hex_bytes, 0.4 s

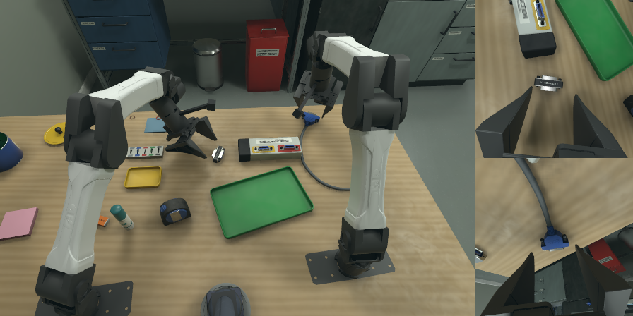R 246 587 656, 18 94 29, -88 2 47, 75. L -85 593 510, 50 83 -23, -34 -6 -94, 75. Camera 639, 0 79 62, 100 0 0

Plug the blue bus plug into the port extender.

80F8078567FB7F780000B7E97FA8338048117EA000
